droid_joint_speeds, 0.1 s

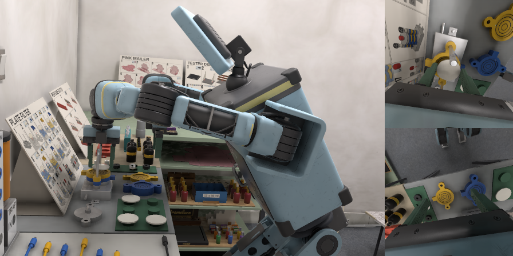R joints 129 37 -85 130 -80 94 -87, 367 -120 121, 0 0 -100, -1 100 0, 101. L joints 135 4 -103 73 -73 82 -24, 549 -22 95, -1 0 -100, -100 0 1, 55. Torso joints 336. Base. Camera 467 1206 484, -16 -97 -20, -99 14 9

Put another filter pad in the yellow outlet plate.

[0.00, 0.01, 0.00, 0.00, 0.00, 0.00, -0.01, 0.08, -0.07, -0.05, -0.03, -0.10, -0.03, -0.03, -0.06, 0.53, 0.000, 0.000, 0.000, 0.00]
